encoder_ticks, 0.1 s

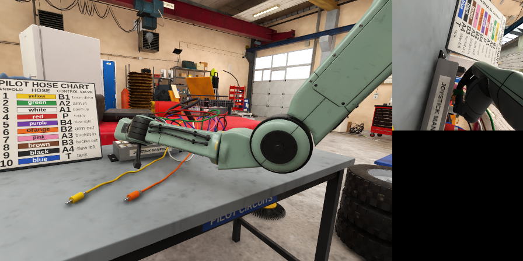R joints -18 27 67 -68 -38 3, 834 75 922, 54 -75 -37, 84 51 19, 0, tips 17 42 127, 24 69 130, 8 55 75, -13 52 67. Torso joints 650. Camera 133 435 1100, 71 -68 -18, -69 -73 4
1838,2351,2807,1276,1614,2078,0,17,42,127,24,69,130,8,55,75,-13,52,67,650

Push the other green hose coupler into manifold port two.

1838,2351,2782,1255,1618,2101,0,25,64,116,29,47,116,8,55,75,-13,52,67,649
